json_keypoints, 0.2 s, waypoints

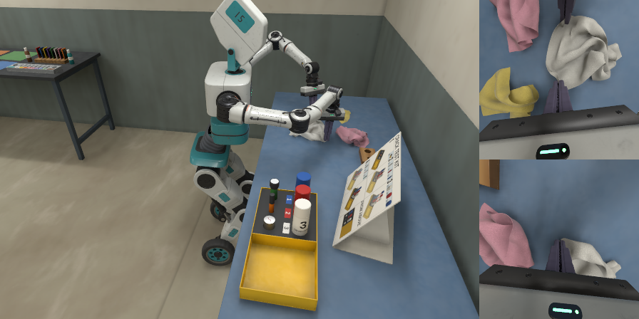R 540 -45 14, 0 5 -100, -100 -1 0, 2. L 494 140 51, 12 -23 -97, -89 -46 0, 2. Base. Camera 187 -1520 888, -6 82 -57, 100 6 -1
{"right": {"points": [539.6, -50.5, 134.0, 550.8, -44.5, 14.2, 528.6, -44.6, 14.2]}, "left": {"points": [479.4, 167.9, 166.7, 483.8, 135.3, 50.8, 503.4, 145.4, 50.8]}, "base": [0.0, 0.0, 0.000]}

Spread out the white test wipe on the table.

{"right": {"points": [535.6, -54.3, 142.0, 546.1, -45.8, 22.4, 526.1, -46.1, 22.3]}, "left": {"points": [479.0, 168.0, 172.1, 482.9, 135.8, 56.0, 503.2, 145.3, 56.2]}, "base": [-0.2, 0.0, 0.000]}
